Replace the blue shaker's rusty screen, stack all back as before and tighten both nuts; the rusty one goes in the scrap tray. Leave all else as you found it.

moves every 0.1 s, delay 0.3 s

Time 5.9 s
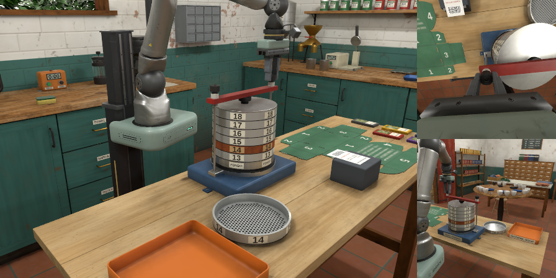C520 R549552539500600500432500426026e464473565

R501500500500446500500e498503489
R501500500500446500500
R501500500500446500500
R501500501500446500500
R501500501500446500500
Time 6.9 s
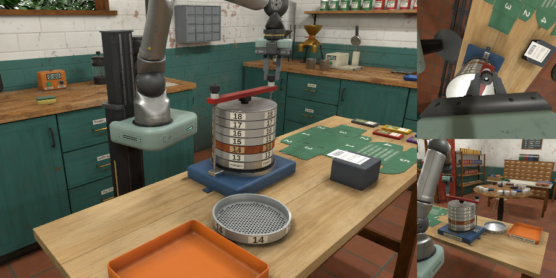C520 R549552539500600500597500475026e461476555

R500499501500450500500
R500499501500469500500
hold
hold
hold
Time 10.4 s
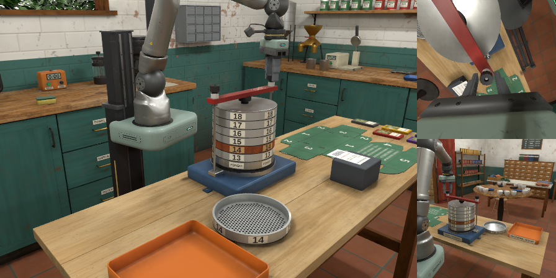C520 R549552539500600500478500598037e467473570

hold
R500500500500496500500
R500500500500476500500
R500499500501455500500
R500499500501446500500
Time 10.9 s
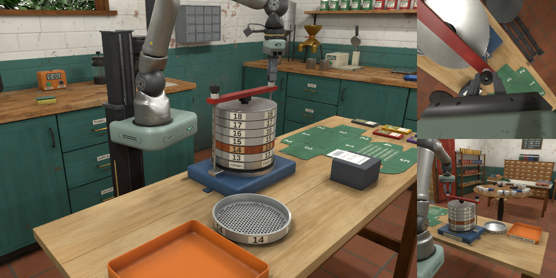C520 R549552539500600500494500600026e467473571

R500499500501445500500
R500499500501445500500
R500499500501445500500
R500499500501445500500
R500499500501445501500e498502491
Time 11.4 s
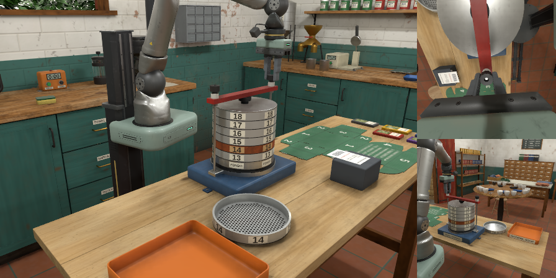C520 R549552539500600500426500567026e466473570

R500499500500445501500
R500499500500444501500
R500499500500444501500
R500499500500445501500
R500499500500445501500
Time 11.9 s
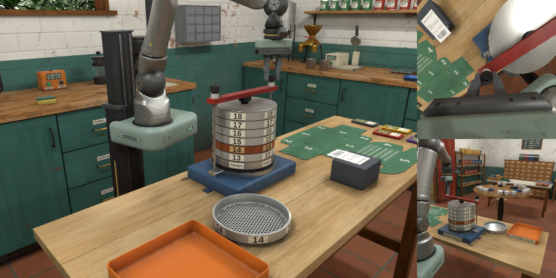C520 R549552539501600500405500469026e465473567

R500499500500444501500
R500499500500444501500e498502490
R500499500500445500500
R500499500500445500500
R500499500500444500500
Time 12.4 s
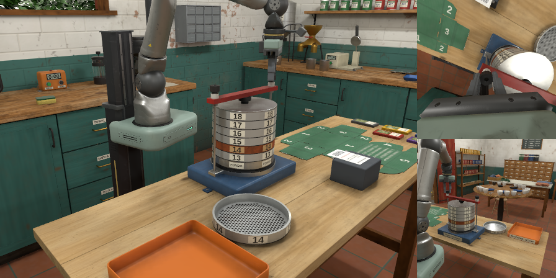C520 R549552539500600500481500402026e464474564

R500499500500444500500
R500499500500445500500e497504487
R500499500500445500500
R500499500500445500500
R500499500500444500500
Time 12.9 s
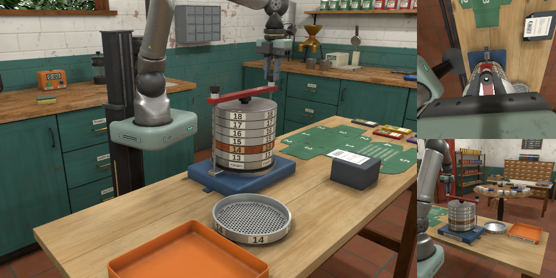C520 R549552539500600500576500435026e462475558

R500499500500444499500
R500499500500445499500e496507481
R500499500500449500500
R500499500500468499500
R500499500501489499500
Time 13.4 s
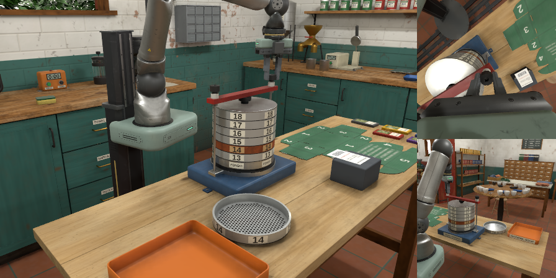C520 R549552539500600500594500535026e461477551

hold
hold
hold
hold
hold
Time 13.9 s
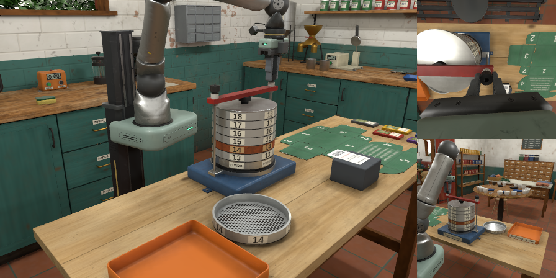C520 R549552539500600500566500575026e460480545

R500498500
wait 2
R500498500500503500511
R500498500500510500500
R500498500500530499500
R500500500500549499500
R499501500500557500500
R500501500500558500500
R500500500500558500500
